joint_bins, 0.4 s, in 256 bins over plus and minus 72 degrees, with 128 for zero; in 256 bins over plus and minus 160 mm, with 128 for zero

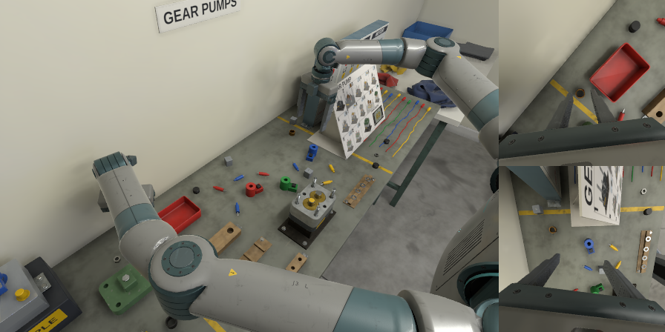R joints 101 46 -100 89 -82 88 -38, 663 -322 171, 0 0 -100, -98 18 0, 108. L joints 85 30 -91 45 93 -78 -25, 817 347 55, 9 -8 -99, -65 -76 0, 44. Torso joints 715. Base. Camera 271 525 777, 45 -56 -69, -76 -65 4

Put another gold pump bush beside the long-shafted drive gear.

128 128 128 128 128 128 128 215 124 126 129 122 127 131 124 88 128 128 128 128
